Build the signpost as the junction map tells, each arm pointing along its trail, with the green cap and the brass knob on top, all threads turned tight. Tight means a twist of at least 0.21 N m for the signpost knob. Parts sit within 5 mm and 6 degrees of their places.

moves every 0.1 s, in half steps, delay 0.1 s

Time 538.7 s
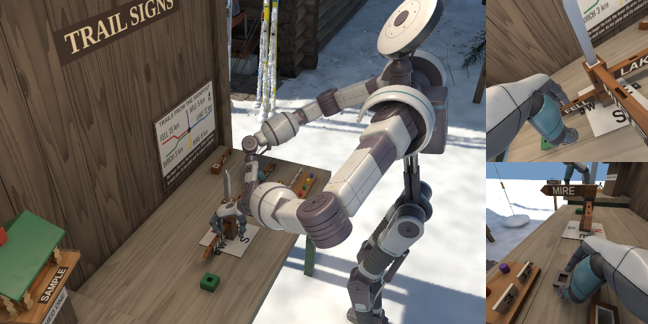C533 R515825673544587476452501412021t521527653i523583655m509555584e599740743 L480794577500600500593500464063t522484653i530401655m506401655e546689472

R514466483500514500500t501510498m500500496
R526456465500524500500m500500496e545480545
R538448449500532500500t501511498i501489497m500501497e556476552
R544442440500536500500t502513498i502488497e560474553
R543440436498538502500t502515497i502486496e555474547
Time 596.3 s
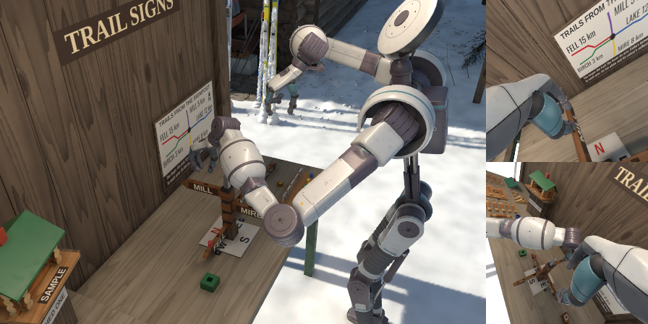C533 R528687621499600501401499485034t521521653i521595655m509555593e568662736 L454752627500600500590500456026t521465653i530419655m506419654e524734517

hold
hold
hold
R521478535500498500500 L520518539
R543456571 L542536577
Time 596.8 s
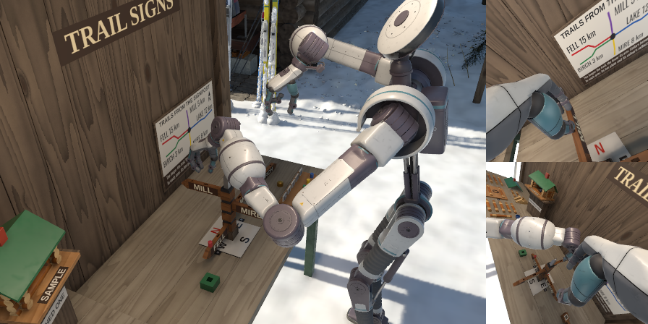C533 R529686623499600501401499484034t521521653i521595655m509555593e570662738 L455753629500600500590500457026t521465653i530419655m506419654e524735518

R553450600498496500500 L559548602
R553460609 L563544601
R549474610498496498500 L565548595
R541486608500496498500 L564548586
R535502608500496498500e613530581 L570548581e508538563
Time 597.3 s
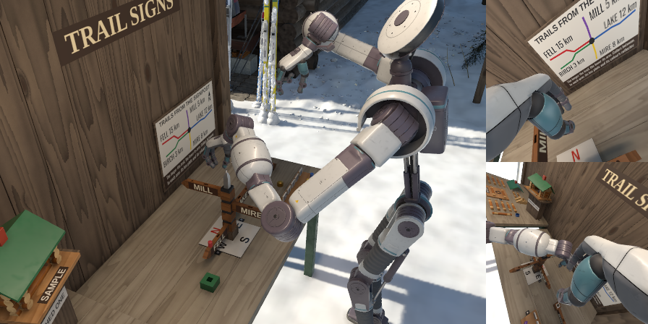C533 R541677649499600500402499481034t521521653i521595655m509555593e592665760 L470765653500600500590500456026t521465653i530419655m506419654e524747536

R530514611500496498500 L574548580e511536562
R527528615500496498500 L578546579e515536561
R522540612 L581548578
R515552606500496498500 L582548572
R510558601 L585548567
